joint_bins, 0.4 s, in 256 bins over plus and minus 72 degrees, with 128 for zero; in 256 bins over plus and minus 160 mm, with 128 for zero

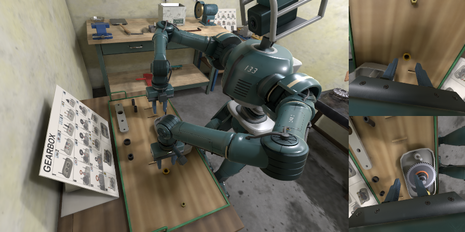R joints 104 27 -102 101 -79 81 -17, 436 -71 154, 0 0 -100, -100 0 0, 36. L joints 100 35 -113 95 -83 72 -33, 482 162 80, 0 0 -100, 100 0 0, 46. Torso joints 363. Base. Camera 622 505 676, -31 -67 -68, -93 36 7

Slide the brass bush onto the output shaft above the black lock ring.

124 144 124 121 123 126 105 84 128 128 128 128 128 128 128 108 128 128 128 128
